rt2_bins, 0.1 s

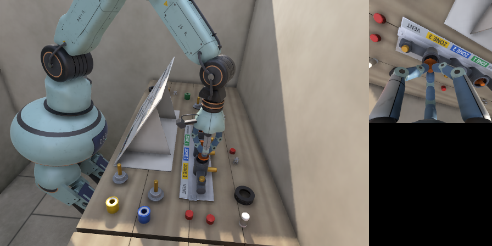R 447 -190 99, 0 0 -100, 9 100 0, 7, tips 0 -12 146, 10 6 146, -9 5 146. Base. Camera 370 -713 521, 1 85 -53, 100 4 8

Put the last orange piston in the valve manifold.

0 128 128 128 128 128 128 255 128 128 128 128 128 128 127 128 128 128 128 128
